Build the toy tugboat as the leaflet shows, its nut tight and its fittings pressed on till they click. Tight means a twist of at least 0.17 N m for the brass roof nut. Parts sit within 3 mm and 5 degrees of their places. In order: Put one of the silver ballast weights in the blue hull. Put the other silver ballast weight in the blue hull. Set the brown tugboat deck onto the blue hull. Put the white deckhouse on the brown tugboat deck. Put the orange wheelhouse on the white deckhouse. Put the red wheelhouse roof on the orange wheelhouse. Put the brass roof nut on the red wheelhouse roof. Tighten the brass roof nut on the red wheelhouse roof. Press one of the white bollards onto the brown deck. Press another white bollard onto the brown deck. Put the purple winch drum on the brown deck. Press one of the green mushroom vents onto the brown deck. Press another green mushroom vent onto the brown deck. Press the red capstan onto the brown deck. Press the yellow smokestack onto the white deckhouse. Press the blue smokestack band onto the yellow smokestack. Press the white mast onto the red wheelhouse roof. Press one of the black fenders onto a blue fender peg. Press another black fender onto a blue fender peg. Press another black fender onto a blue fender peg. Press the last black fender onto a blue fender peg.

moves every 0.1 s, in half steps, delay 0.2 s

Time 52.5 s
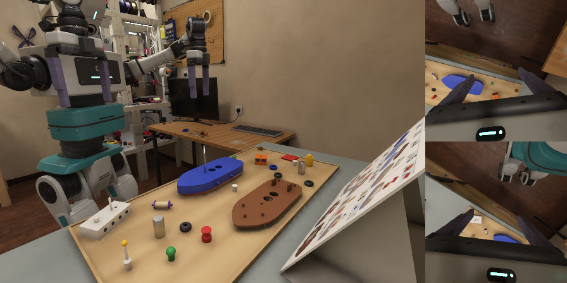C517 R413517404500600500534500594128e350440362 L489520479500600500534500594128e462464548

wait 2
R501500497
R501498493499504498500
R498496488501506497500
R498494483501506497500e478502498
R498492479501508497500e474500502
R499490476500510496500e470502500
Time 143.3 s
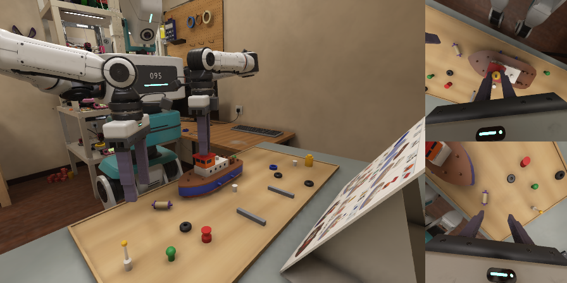C517 R455565363500600500494500400070e383482348 L494557404500600500533500594023e536490466

L497500499501618502500
L496500500500616500500
L496500502500600500500
L498500501500580500500
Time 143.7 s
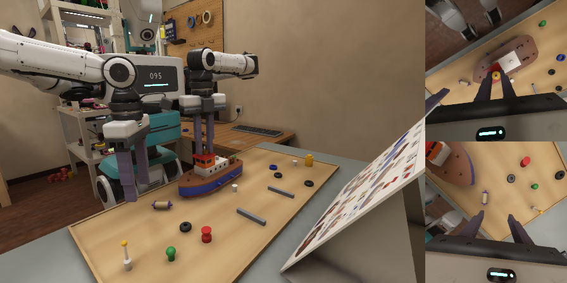C517 R455565363500600500494500400070e383482348 L494557404500600500590500543023e536492466

L498500501500548500500
L498500501500518500500
hold
hold
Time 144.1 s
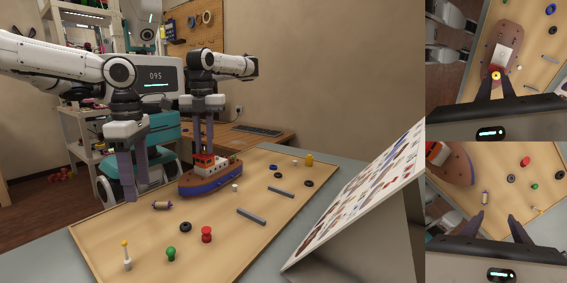C517 R455565363500600500494500400070e383482348 L494557404500600500596500474023e536494465

L498500501500500500511
hold
hold
hold
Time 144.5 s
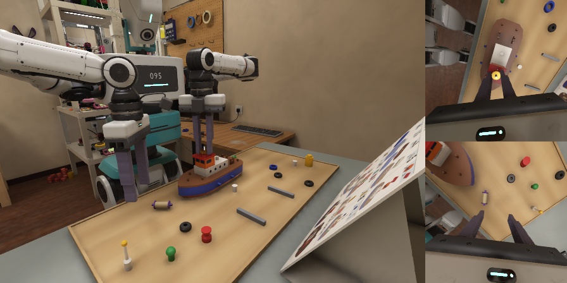C517 R455565363500600500494500400070e383482348 L494557404500600500596500472025e536494465

L502500499500488500500
L502500499500460500500
L500500500500430500500
L500500500500406500500e498484501
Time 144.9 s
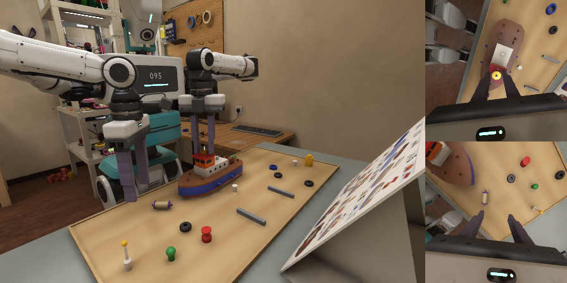C517 R455565363500600500494500400070e383482348 L494557404500600500598500480034e536494465

L502500499500390500500
L502500499500384500500
L503500501500384500500
L503500501500384500500
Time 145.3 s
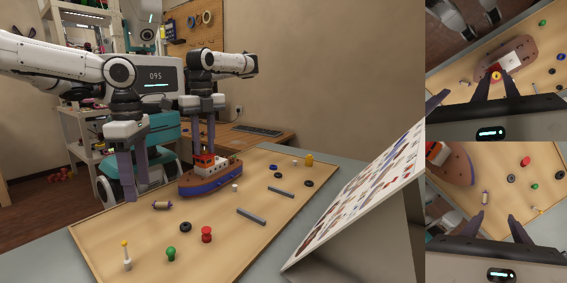C517 R455566363500600500494500400070e383482348 L494557404500600500591500542034e536491466

L500500500500384500500
L500500500500384500500
L500500500500384500500
L501500502500384500500
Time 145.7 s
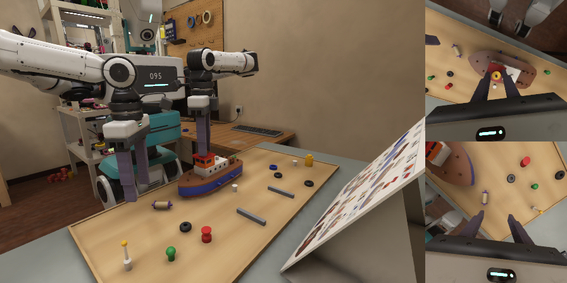C517 R455565363500600500494500400070e383482348 L494557404500600500513500599034e536490466

L501500502500384500500
L500500500500384500500e497478504
L498500501500382500500
L498498501499382498500
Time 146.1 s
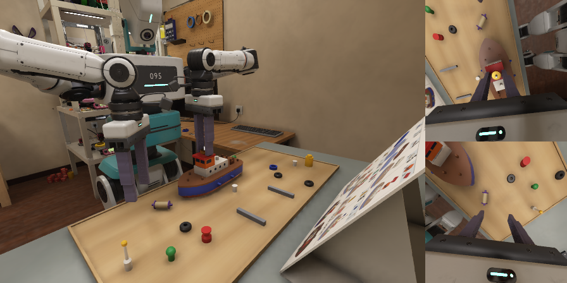C517 R455565363500600500494500400070e383482348 L494557404500600500431500572034e536488466

L499500503500384500500
L500500500500384500500
L500500500500384500500
L498500501500384500500
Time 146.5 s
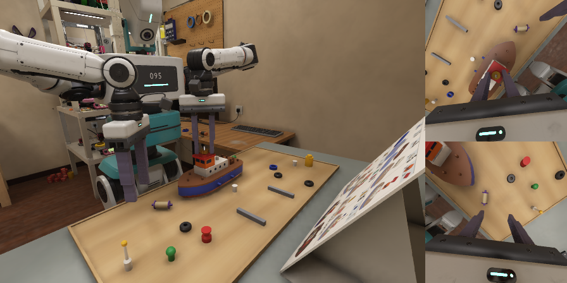C517 R455565363500600500494500400070e383482348 L494557404500600500400500491034e535483467

L500500500500384500500
L500500500500384500500
L499500498500392500500
L500500500502410499500
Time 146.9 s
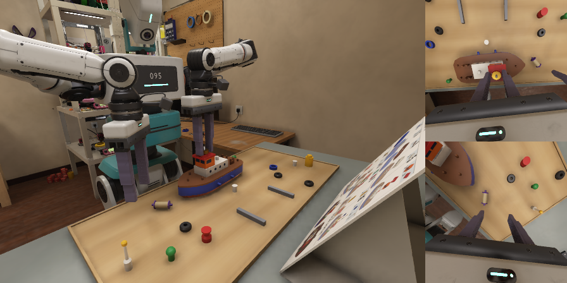C517 R455565363500600500494500400070e383482348 L494557404500600500445500417034e534480467

L498500501502434499500
L500500500500468500500
L500500500500492500500
hold
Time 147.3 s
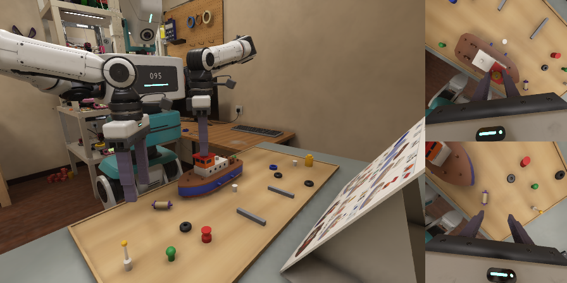C517 R455565363500600500494500400070e383482348 L494557404500600501502501400034e532477467

hold
L500500500500500500466
hold
hold
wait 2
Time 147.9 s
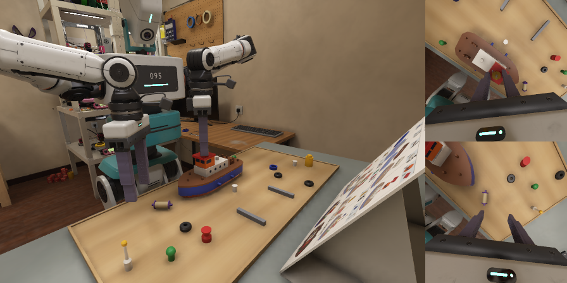C517 R455565363500600500494500400070e383482348 L494557404500600501503501400034e532476467

hold
L500500500500510500500
L500500500500532500500
L500500500500560500500
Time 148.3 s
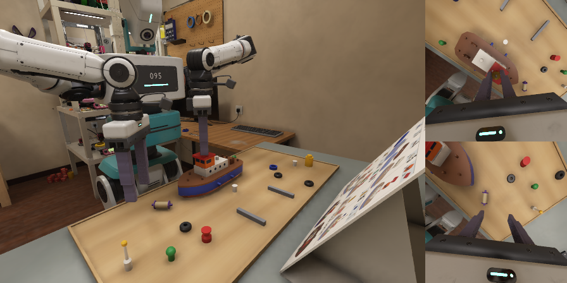C517 R455565363500600500494500400070e383482348 L494557404500600500502500400024e532476467

L500500500500590500500
L500500500500608500500e504510500
L502500499500614500500
L502500499500616500500
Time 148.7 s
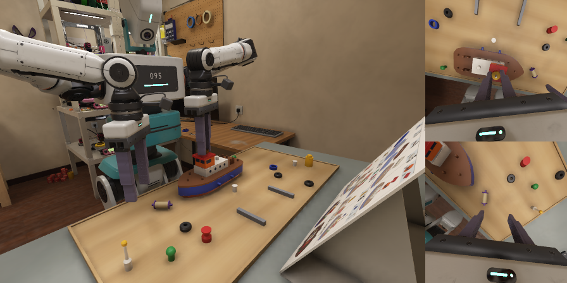C517 R455565363500600500494500400070e383482348 L494557404500600500450500413024e533479467

L502500499500618500500
L502500499500616500500
L502500499500616500500
L502500499500616500500
